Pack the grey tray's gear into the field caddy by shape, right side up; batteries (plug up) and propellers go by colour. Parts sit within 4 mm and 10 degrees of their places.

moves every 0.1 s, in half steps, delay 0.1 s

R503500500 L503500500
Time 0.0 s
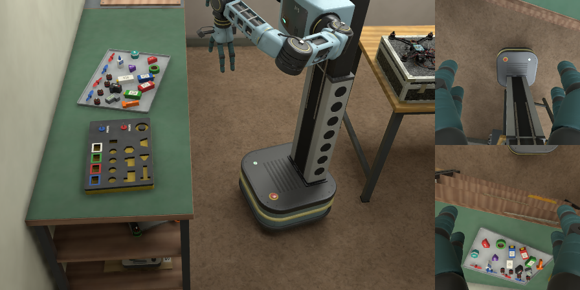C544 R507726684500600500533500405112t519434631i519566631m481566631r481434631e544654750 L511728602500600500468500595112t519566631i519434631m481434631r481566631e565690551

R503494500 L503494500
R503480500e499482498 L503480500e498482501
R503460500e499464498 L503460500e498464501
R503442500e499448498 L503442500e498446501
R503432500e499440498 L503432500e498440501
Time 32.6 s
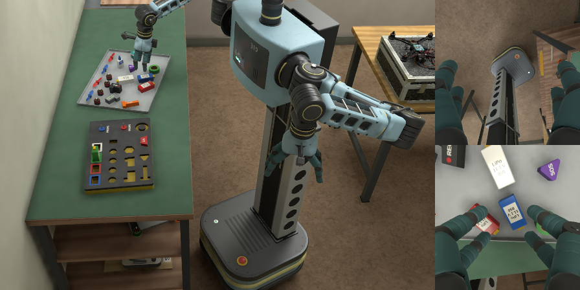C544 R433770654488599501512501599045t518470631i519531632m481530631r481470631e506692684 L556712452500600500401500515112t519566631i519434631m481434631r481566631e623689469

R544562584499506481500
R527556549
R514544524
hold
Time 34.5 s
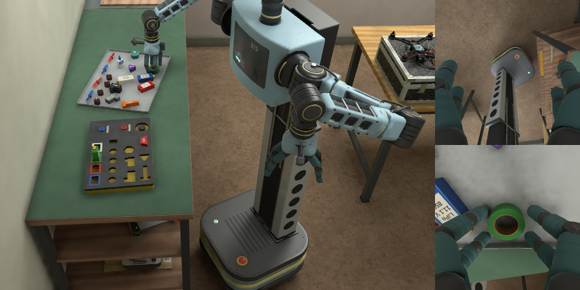C544 R441787670500600500516500599045t518470631i519531632m481530631r481470631e506694684 L556712452500600500401500515112t519566631i519434631m481434631r481566631e623688469

hold
hold
hold
R500500497
hold
hold
R500500497
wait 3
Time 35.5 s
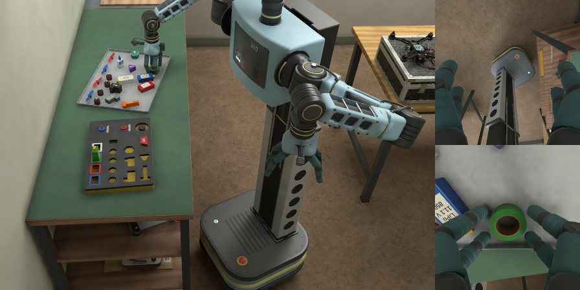C544 R441787670500600500516500599045t518470631i519531632m481530631r481470631e505694684 L556712452500600500401500515112t519566631i519434631m481434631r481566631e623688469

Rt500506500i500493499m500494500r500506500
R500502500t500502500i500496499m500497500r500503500
Rt500505499i500491498m500492499r500508499
Rt500505500i500495500m500495500r500505500
hold
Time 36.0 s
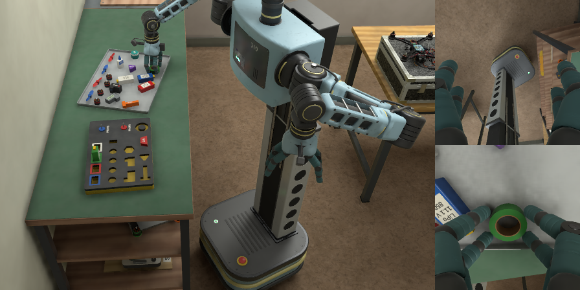C544 R441787670500600500516500599036t518473631i519526631m481526631r481474631e505694684 L556712452500600500401500515112t519566631i519434631m481434631r481566631e623688469

R502498499t500504501i500500501m500501501r500499501
R500482497t500501499i500497499m500496499r500504499
R499464488t500504498i500491497m500490497r500509497
R489446464500502500500t500503499i500492498m500492498r500507498
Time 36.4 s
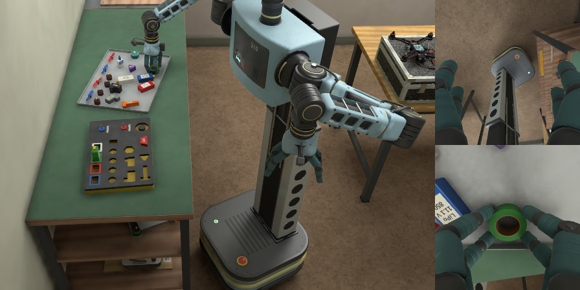C544 R441787670500600500516500599031t518477631i519524631m481524631r481476631e505694684 L556712452500600500401500515112t519566631i519434631m481434631r481566631e623688469

R479436432500504500500t500503499
R464442393500508500500e461500496
R454454364499510498500t500504499i500493498m500492498r500507498
R447472344499510498500t500505499i500492498m500491498r500508498
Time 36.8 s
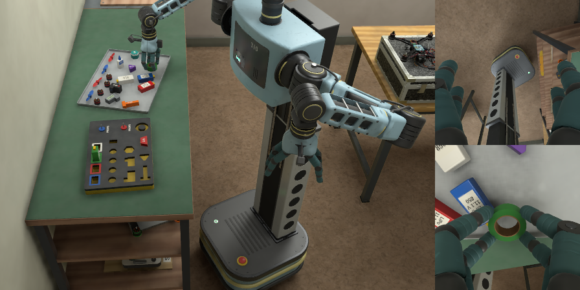C544 R438778662500600500517500599029t519477631i519522631m481523631r481477631e505692684 L556712452500600500401500515112t519566631i519434631m481434631r481566631e623689469

R448484334499512498500
R453492328500512500500
R461496325500512500500
R474498323498512501500
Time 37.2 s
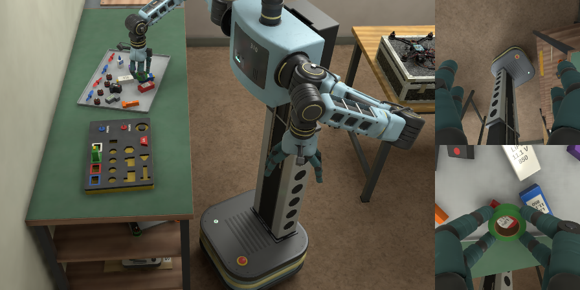C544 R430775638500600500523499597029t519477631i519522630m481522631r481477631e488692680 L556712452500600500401500515112t519566631i519434631m481434631r481566631e623689469

R488500323498512501500
R503500322498512501500e385486412
R517498322498512501500e391484403
R534498325498512501500e401486393
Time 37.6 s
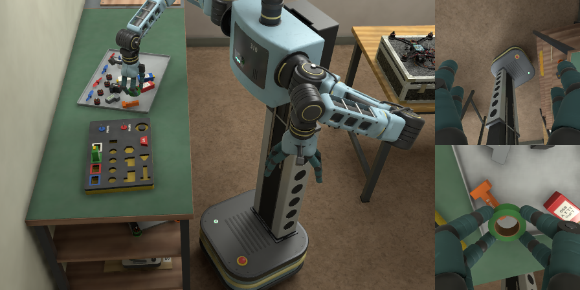C544 R427775612500600501529499596028t519477631i519522630m481522631r481477631e469691668 L555712452500600500401500515112t519566631i519434631m481434631r481566631e623689469

R546498331498512501500e413490390
R552500347498510501500
R553504366497508500500
R542512400497506500500
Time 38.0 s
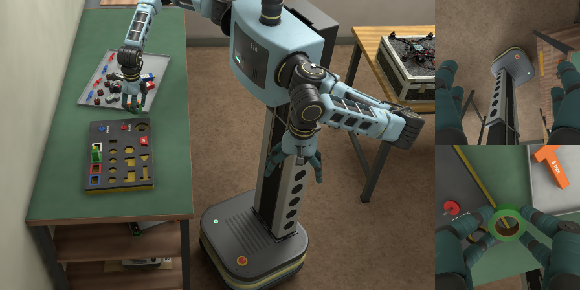C544 R433775586500600501535499594028t519477631i519522630m481522631r481477631e455689652 L555712452500600500401500515112t519566631i519434631m481434631r481566631e623689469

R531520432
R518522466
R509518484
hold
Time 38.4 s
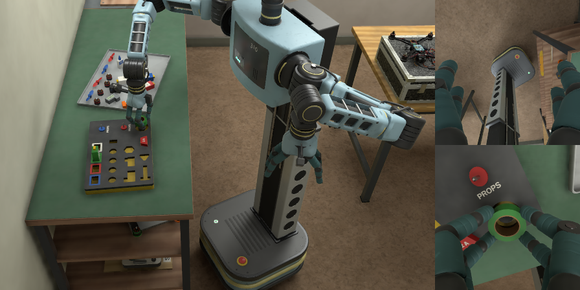C544 R438777573500600501537499593028t519477631i519522630m481522631r481477631e449690641 L556713452500600500401500515112t519566631i519434631m481434631r481566631e623689469

hold
R501502502
hold
hold
hold
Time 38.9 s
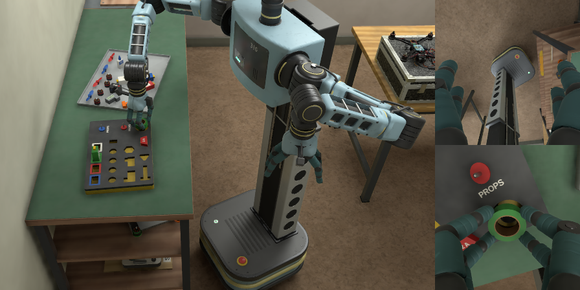C544 R439779572500600500537500593028t519477631i519522630m481522631r481477631e449691640 L556712452500600500401500515112t519566631i519434631m481434631r481566631e623689469

hold
R501498504
hold
hold
R502500503
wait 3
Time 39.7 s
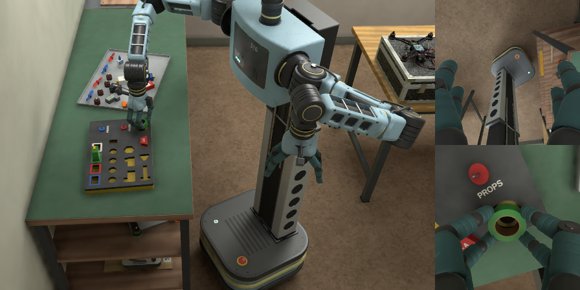C544 R439779572500600500537500593028t519477631i519522630m481522631r481477631e449691641 L556712452500600500401500515112t519566631i519434631m481434631r481566631e623689469

R501502502
R501506502
R501508502
R502510503
R502510503
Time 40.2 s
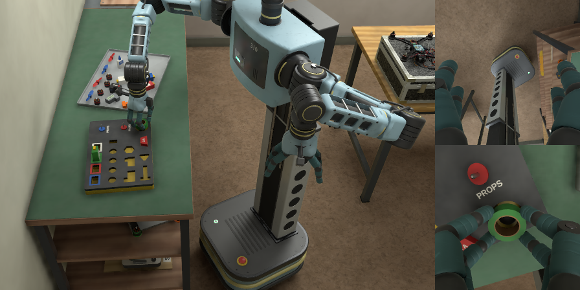C544 R439780572500600500537500593028t519477631i519522630m481522631r481477631e449691640 L556712452500600500401500515112t519566631i519434631m481434631r481566631e623689469

R501510502
R501512502
hold
R501506502
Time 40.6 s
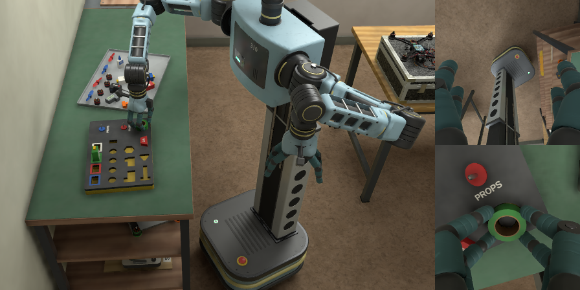C544 R439782572500600500537500593028t519477631i519522630m481522631r481477631e449692640 L556712452500600500401500515112t519566631i519434631m481434631r481566631e623689469

hold
hold
Ri500491498m500491497
hold
hold
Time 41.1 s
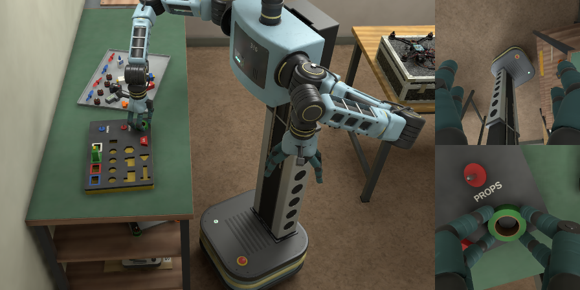C544 R439782572500600500537500593028t519477631i519522631m481522631r481477631e449692640 L556712452500600500401500515112t519566631i519434631m481434631r481566631e623689469

R501502502t500503500i500496499m500496499r500504500
Rt500501500i500501500m500501500r500501500
Rt500498500i500503500m500503500r500498500
R500498503t500496500i500504500m500504500r500496500
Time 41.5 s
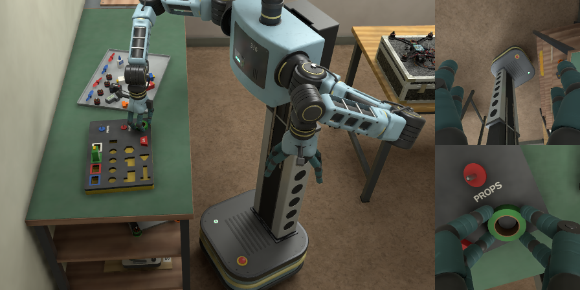C544 R439782572500600500537500593030t519476631i519523631m481523631r481476631e449692640 L556712452500600500401500515112t519566631i519434631m481434631r481566631e623689469

R496482505499500498500i500503500m500503500
R490466514i500503500m500503500
R475460544500498497500i500503500m500503500r500498500
R461464584499496496500t500499500
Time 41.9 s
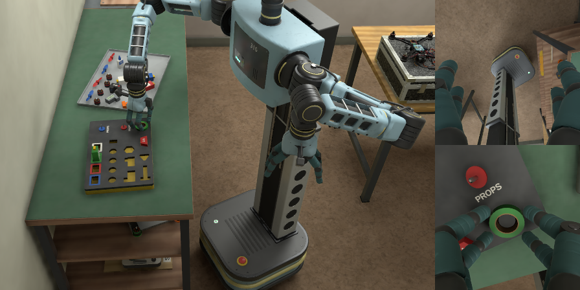C544 R438780573501600500537500593037t519473631i519526631m481527631r481473631e449692641 L556713452500600500401500515112t519566631i519434631m481434631r481566631e623689469

R452476624498494494500
R453488653497492492500t500499500r500499500
R460496670498490494500
R466498678498490494500
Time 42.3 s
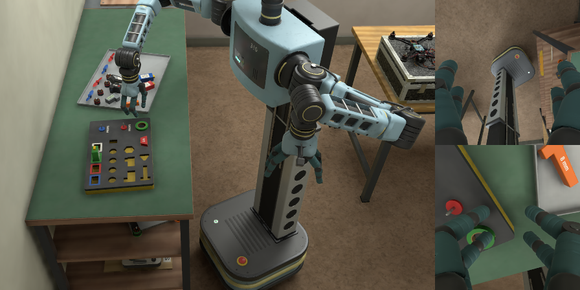C544 R431776590504600499534500594040t519472631i519528631m481528631r481472631e455690653 L556712452500600500401500515112t519566631i519434631m481434631r481566631e623689469

R472500680498490494500
R477500680498490494500
R481500682498490494500
R482500681500492493500
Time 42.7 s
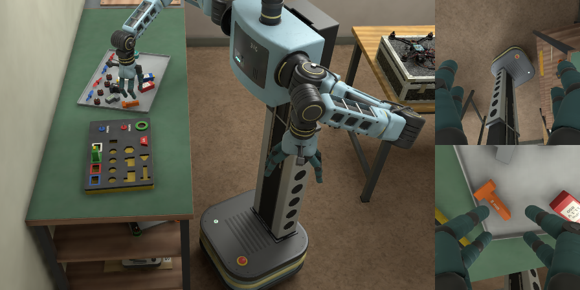C544 R426776617507600497529501596040t519472631i519528631m481528631r481472631e468691668 L556712452500600500401500515112t519566631i519434631m481434631r481566631e623689469

R483500682499492491500e565504540
R485500681499490491500e554508528
R486498678500490493500
R489500669500490493500
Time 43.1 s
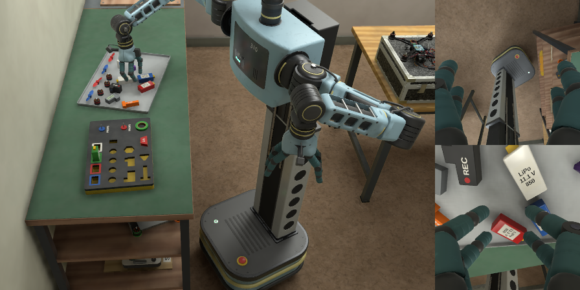C544 R423776644512599496525501597040t519472631i519528631m481528631r481472631e479691675 L556712452500600500401500515112t519566631i519434631m481434631r481566631e623689469

R492508645501492494500
R493516615499494496500
R494522575500496497500
R495524542
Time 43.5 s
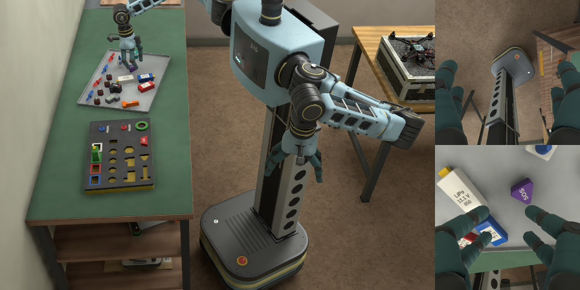C544 R421778666515599496521501598040t519472631i519528631m481528631r481472631e482692677 L556712452500600500401500515112t519566631i519434631m481434631r481566631e623689469

R498518518
hold
hold
hold
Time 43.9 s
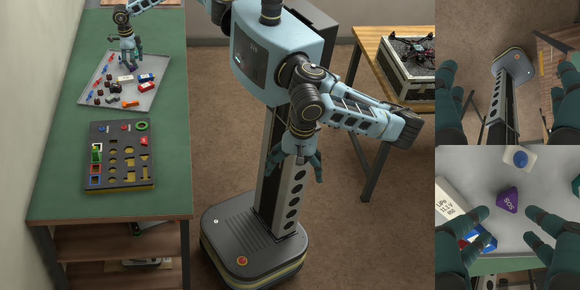C544 R420780669516599496521500598040t519472631i519528631m481528631r481472631e480692676 L555712452500600500401500515112t519566631i519434631m481434631r481566631e623689469

hold
hold
hold
R502498496
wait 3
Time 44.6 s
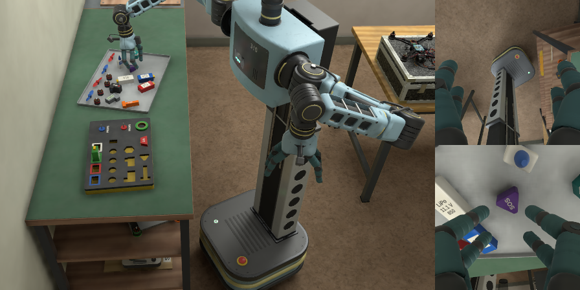C544 R420780669515599497520500598040t519472631i519528631m481528631r481472631e480692676 L556712452500600500401500515112t519566631i519434631m481434631r481566631e623689469

hold
R503512500
R501522502500498500500
R501530502
R500526500
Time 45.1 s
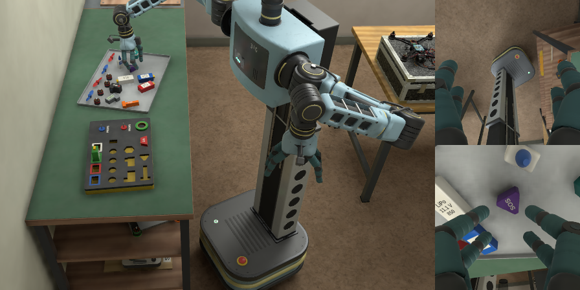C544 R420782669516599497520500598040t519472631i519528631m481528631r481472631e479692676 L556712452500600500401500515112t519566631i519434631m481434631r481566631e623689469

R502518499
hold
hold
hold
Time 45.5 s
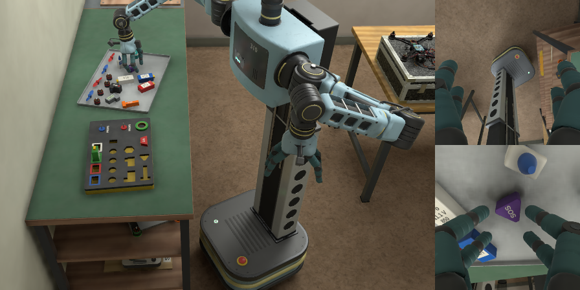C544 R420785669516599497519500598040t519472631i519528631m481528631r481472631e478692674 L555712452500600500401500515112t519566631i519434631m481434631r481566631e623689469

hold
R501502502t500512500i500489500m500489500r500512500
hold
Rt500512500i500488500m500488500r500513500
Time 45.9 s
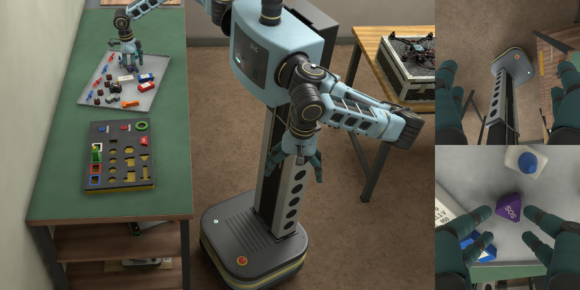C544 R420785669516599497520500598030t519477631i519524631m481524631r481476631e478692674 L556712452500600500401500515112t519566631i519434631m481434631r481566631e623689469

R502500499t500501500i500499500m500492500r500505500
Rt500504498i500494498m500498499r500503498
R502498499t500507497i500489496m500495497r500506497
R502484496t500509497i500485495m500493496r500509496
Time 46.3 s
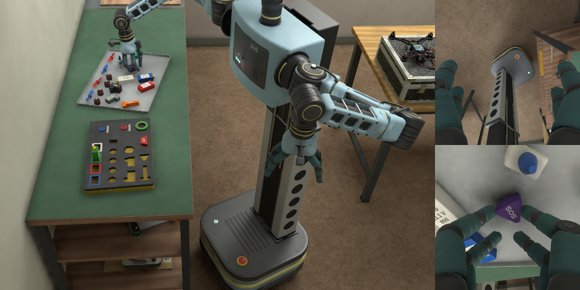C544 R420786669515599497520500598025t519480631i519522631m481515630r481485630e477692674 L556712452500600500401500515112t519566631i519434631m481434631r481566631e623689469

R502464489500504500500t500509497
R502444462500514500500t500510497i500484495m500494498r500506498
R502436430500526500500m500497499
R503440388500540500500
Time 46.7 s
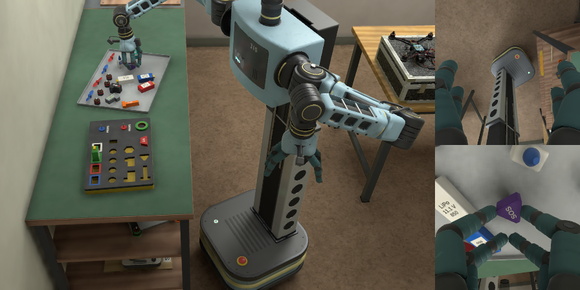C544 R420781666515599496523500597024t519481631i519521631m481508627r481493627e479692675 L555712452500600500401500515112t519566631i519434631m481434631r481566631e623689469

R504454358500550500500
R504470338500558500500
R507484329500562500500
R511494324499562498500
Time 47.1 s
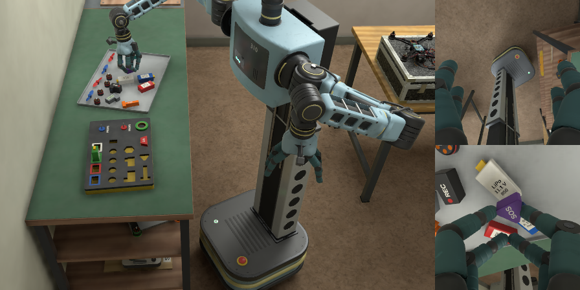C544 R421774646513599493546500589024t519481631i519521631m481508627r481494627e480691676 L556712452500600500401500515112t519566631i519434631m481434631r481566631e623689469

R514498322497564500500
R519500321497564500500e437496459
R522500321497566500500e431494450
R524498322497566500500e429492440
